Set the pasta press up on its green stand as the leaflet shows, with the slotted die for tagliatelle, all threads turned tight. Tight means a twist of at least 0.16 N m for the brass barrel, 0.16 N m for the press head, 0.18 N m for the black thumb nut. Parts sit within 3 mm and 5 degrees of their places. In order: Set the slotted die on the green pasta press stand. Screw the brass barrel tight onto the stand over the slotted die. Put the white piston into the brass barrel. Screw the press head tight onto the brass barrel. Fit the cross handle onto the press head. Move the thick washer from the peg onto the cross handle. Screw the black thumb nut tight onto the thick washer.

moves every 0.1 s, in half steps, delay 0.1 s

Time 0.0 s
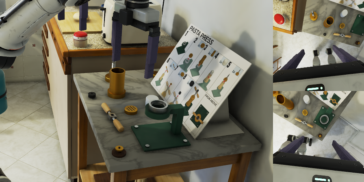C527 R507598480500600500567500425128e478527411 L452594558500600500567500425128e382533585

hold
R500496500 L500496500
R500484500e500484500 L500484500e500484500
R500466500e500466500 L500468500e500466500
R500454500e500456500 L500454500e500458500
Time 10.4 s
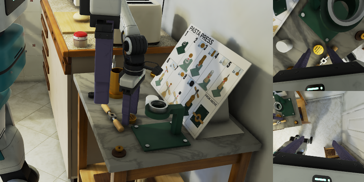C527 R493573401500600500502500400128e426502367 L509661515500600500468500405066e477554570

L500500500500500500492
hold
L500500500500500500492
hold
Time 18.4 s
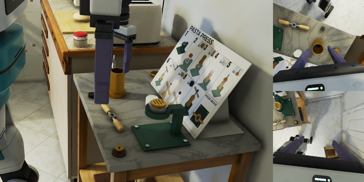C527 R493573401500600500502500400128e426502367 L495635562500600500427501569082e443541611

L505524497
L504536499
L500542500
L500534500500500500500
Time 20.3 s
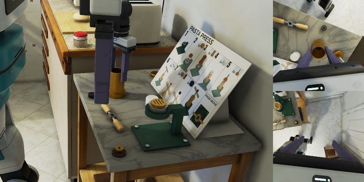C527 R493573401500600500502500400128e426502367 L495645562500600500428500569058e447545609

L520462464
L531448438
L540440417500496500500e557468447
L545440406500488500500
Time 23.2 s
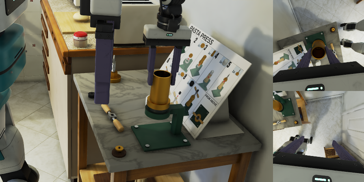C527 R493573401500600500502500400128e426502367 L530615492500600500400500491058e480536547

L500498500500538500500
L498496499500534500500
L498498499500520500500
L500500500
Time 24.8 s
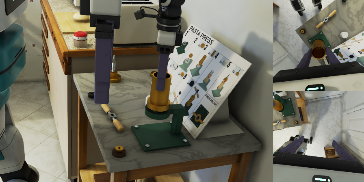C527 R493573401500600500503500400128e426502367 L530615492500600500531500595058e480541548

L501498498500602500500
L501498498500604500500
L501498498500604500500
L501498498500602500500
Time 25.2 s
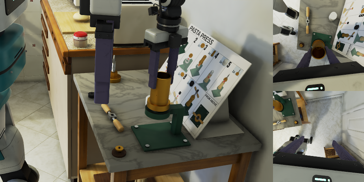C527 R493573401500600500502500400128e426502367 L530616492500600500594500535058e481542549

L501498496500602500500
L499498496500604500500
L499498496500604500500
L499498498500602500500
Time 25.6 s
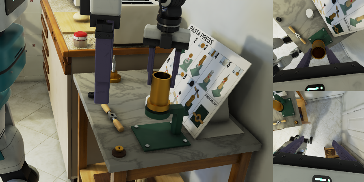C527 R493573401500600500502500400128e426502367 L530616492500600500594500466058e481544549

L499498498500602500500
L499498498500604500500
L499498498500604500500e501498496
L499498498500602500500
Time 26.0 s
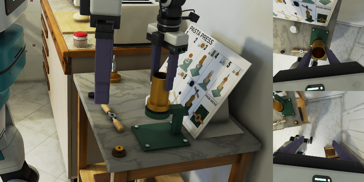C527 R493573401500600500502500400128e426502367 L530616492500600500533500405058e481545549

L499498498500602500500
L499498498500602500500
L499498498500602500500
L498502499500598500510
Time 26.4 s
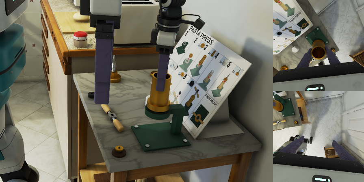C527 R493573401500600500502500400128e426502367 L530616492500600500465500406058e481545549

L498502499500566500500
L498502499500530500500
hold
hold
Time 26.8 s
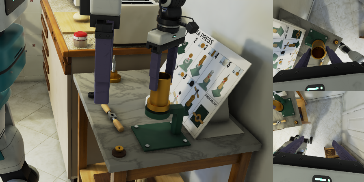C527 R493573401500600500502500400128e426502367 L530616492500600500437500423068e481546549

hold
hold
L500500500
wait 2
L500500500500454500500
L500500500500408500500
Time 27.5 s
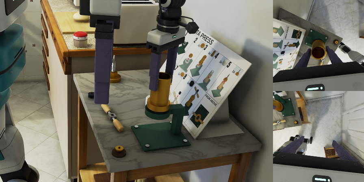C527 R493573401500600500502500400128e426502367 L530616492500600500449500414068e481546549

L500500500500396500500
L500500500500394500500
L500500500500394500500
L500498500500394500500e498488501
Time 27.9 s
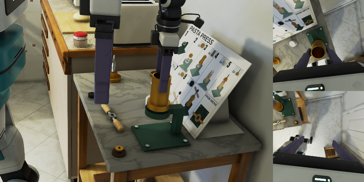C527 R493573401500600500502500400128e426502367 L530616492500600500538500407068e481545549

L500498500500392500500
L500500500500394500500
L500500500498394499500
L500500500498394499500
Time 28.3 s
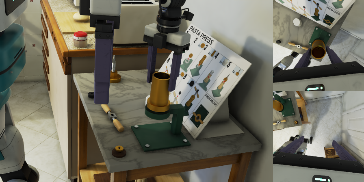C527 R493573401500600500502500400128e426502367 L530616492500600500590500456068e481544549

L500500500500394500500
L500500500500394500500
L500500500500394500500
L500500500500394500500
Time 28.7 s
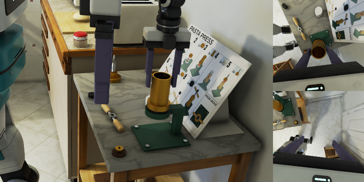C527 R493573401500600500502500400128e426502367 L530616492500600500593500536068e481543548

L500498500500392500500
L500498500500392500500
L500500500500394500500
L500500500500394500500e499488498
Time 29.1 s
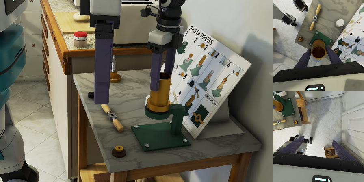C527 R493573401500600500502500400128e426502367 L530616492500600500527500596068e480542548

L500500500500394500500
L500500500500394500500
L500500500500394500500
L500500500500394500500
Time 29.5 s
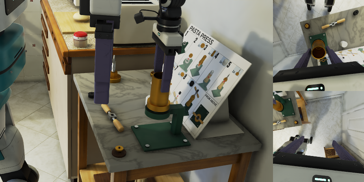C527 R493573401500600500502500400128e426502367 L530616492500600500457500590068e480540548

L500500500500394500500
L500500500500394500500
L500500500500394500500
L500500500500394500500
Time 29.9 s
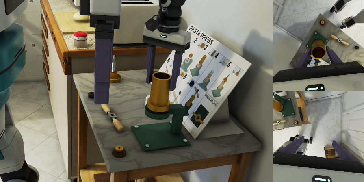C527 R493573401500600500502500400128e426502367 L530616492500600500404500529068e480538547

L500498500500394500500e498484493
L500500500500400500492
L500500500500432500500
L499500502500470500500
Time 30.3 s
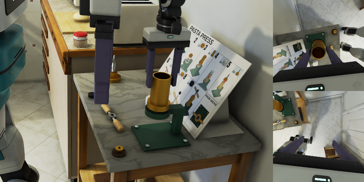C527 R493573401500600500502500400128e426502367 L530616492500600500408500461060e480535546

L500500500500490500492
L500500500
hold
hold
L500500500500500500492
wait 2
L498500499500546500500
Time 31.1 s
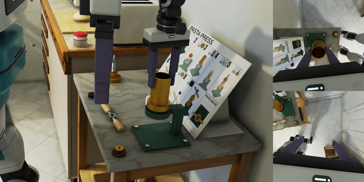C527 R493573401500600500502500400128e426502367 L530616492500600500410500457058e480535546

L498500499500592500500
L500500500500606500500
L500500500500606500500
L500500500500606500500
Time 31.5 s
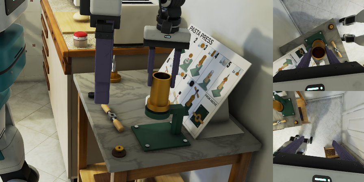C527 R493573401500600500502500400128e426502367 L530616492500600500405500531058e480538547

L500500500500606500500
L500500500500606500500
L500500500502606501500
L500500500500606500500
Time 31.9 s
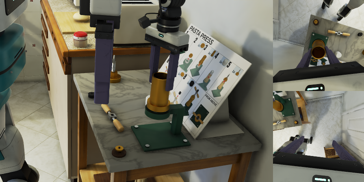C527 R493573401500600500502500400128e426502367 L530616492500600500459500591058e480540548

L500500500500606500500
L500500500500606500500
L500500500500606500500
L500500500500606500500
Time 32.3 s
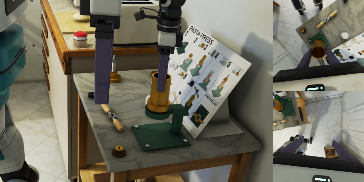C527 R493573401500600500502500400128e426502367 L530616492500600500529500596057e480542548

L500500500500606500500
L500500500501606498500
L500500500501606498500
L500500500500606500500
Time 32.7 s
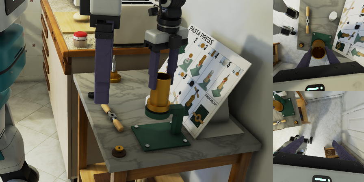C527 R493573401500600500502500400128e426502367 L530616492500600500590500544057e481543549

L500500500500606500500
L500500500500606500500
L500500500500606500500
L500500500500606500500e497496503
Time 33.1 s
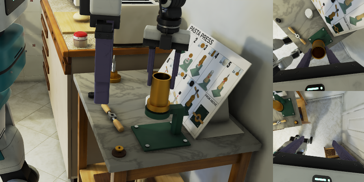C527 R493573401500600500502500400128e426502367 L530616492500600500589500454057e481545549

L500500500500606500500
L498500499500608500500
L498500499500608500500
L498500499500606500500
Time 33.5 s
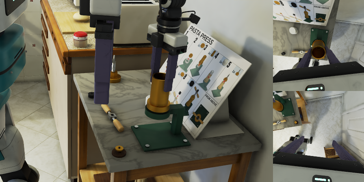C527 R493573401500600500502500400128e426502368 L530616492500600500536500407057e481545549

L498500499500606500500
L498500499500606500500
L498500499500600500510
L498500499500566500500
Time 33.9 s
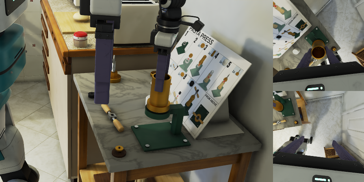C527 R493573401500600500502500400128e426502368 L530617492500600500456500410057e481546549

L498500499500530500500
hold
hold
hold
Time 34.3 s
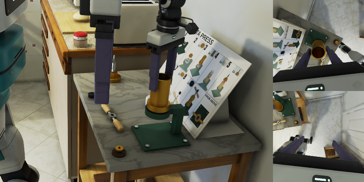C527 R493573401500600500502500400128e426502367 L530616492500600500437500422067e481546549

L502500501500500500500
hold
hold
L500500500500454500500
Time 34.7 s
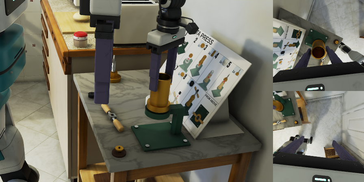C527 R493573401500600500502500400128e426502368 L530616492500600500437500422067e481546549

L500500500500408500500
L500500500500394500500
L500500500500394500500
L500500500500394500500
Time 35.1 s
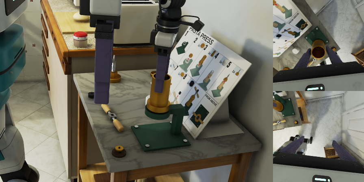C527 R493573401500600500502500400128e426502368 L530617492500600500498500400067e481546549

L500500500500394500500
L500500500498394499500e499488504
L500500500498392499500
L500498500500392500500
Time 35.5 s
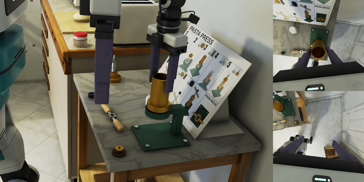C527 R493573401500600500502500400128e426502368 L530617492500600500572500431067e481544549

L500500500500394500500
L500500500500394500500
L500500500500394500500
L500500500500394500500
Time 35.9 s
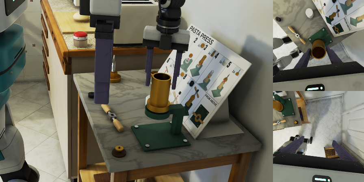C527 R493573401500600500502500400128e426502368 L530616492500600500600500506067e481543549

L500500500500394500500
L500500500500394500500
L500500500500394500500
L500500500500394500500
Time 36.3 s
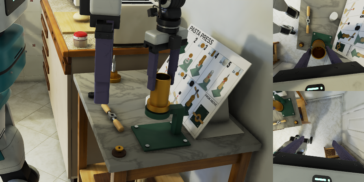C527 R493573401500600500502500400128e426502368 L530617492500600500563500577067e480542548

L500500500500394500500
L500500500500394500500
L500500500500392500500
L500500500500392500500
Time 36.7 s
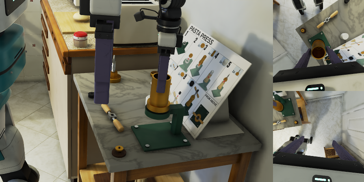C527 R493573401500600500502500400128e426502368 L530617492500600500486500599067e480541548

L500500500500394500500
L500500500500394500500e499486496
L500500500500394500500
L500500500500394500500
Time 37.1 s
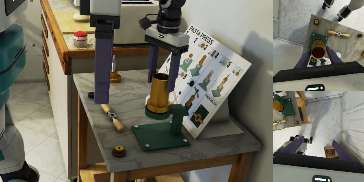C527 R493573401500600500503500400128e426502367 L530616492500600500417500556067e480538547

L500500500500394500500
L501500498500394500500
L501500498500400500492
L500500500500434500500
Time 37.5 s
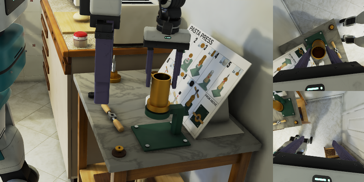C527 R493573401500600500502500400128e426502367 L530617492500600500402500479067e480537547

L499498502500470500500
hold
L500500500500498500492
hold
